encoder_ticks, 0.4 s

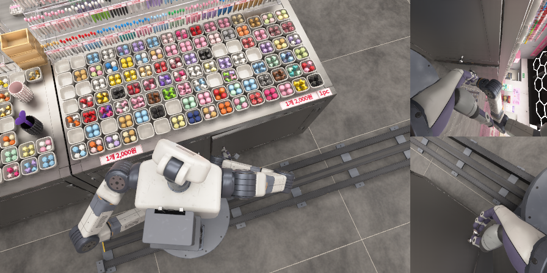R joints 15 41 -78 118 -1 -90 -122, 340 -183 364, 83 4 -56, -49 -44 -75, 17, tips 15 30 124, 24 62 125, 6 62 125, -10 43 56, -22 42 51. L joints -52 32 -39 116 4 31 115, 133 5 525, 25 -89 38, -83 0 55, 96, tips 15 12 123, 21 -106 124, 4 -106 125, -13 -107 122, -28 -104 102. Torso joints 372. Base. Camera -147 -104 1992, 33 2 -94, 6 -100 0
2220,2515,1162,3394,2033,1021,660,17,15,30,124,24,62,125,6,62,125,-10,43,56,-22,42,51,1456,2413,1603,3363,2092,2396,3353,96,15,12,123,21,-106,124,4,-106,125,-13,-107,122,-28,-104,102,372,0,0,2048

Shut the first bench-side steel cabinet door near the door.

2230,2499,1171,3379,2044,1014,659,3,17,45,119,23,54,123,6,54,122,-10,44,55,-21,42,50,1456,2413,1603,3363,2092,2397,3353,96,15,12,123,21,-106,124,4,-106,125,-13,-107,122,-28,-104,102,372,0,0,2048
